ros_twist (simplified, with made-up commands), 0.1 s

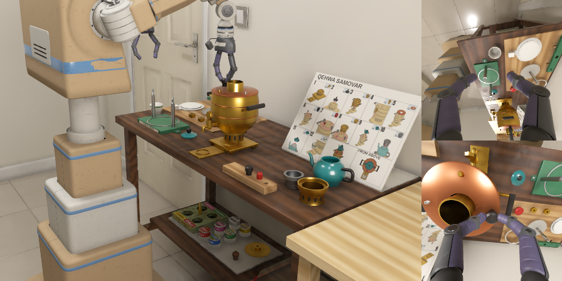R 470 -163 1021, 0 0 -100, -8 100 0, 18, tips 0 -18 145, 0 17 146. L 428 340 1030, -2 -25 -97, 99 -12 1, 56, tips 0 37 146, 0 -36 147. Base. Camera -539 -1492 1392, 55 76 -34, 82 -58 1

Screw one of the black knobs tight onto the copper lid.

right_twist: {linear: {x: 0.000, y: 0.000, z: 0.000}, angular: {x: 0.00, y: 0.00, z: 0.00}}
right_gripper: {position: 0.018}
right_thumb: {thumb_x: 0.000, thumb_y: -0.051, thumb_z: 0.015}
right_index: {index_x: 0.000, index_y: 0.071, index_z: 0.020}
left_twist: {linear: {x: 0.000, y: 0.000, z: 0.000}, angular: {x: 0.00, y: 0.00, z: 0.00}}
left_gripper: {position: 0.056}
left_thumb: {thumb_x: 0.000, thumb_y: 0.000, thumb_z: 0.000}
left_index: {index_x: 0.000, index_y: 0.000, index_z: 0.000}
cmd_vel: {linear: {x: 0.000, y: 0.000}, angular: {z: 0.00}}
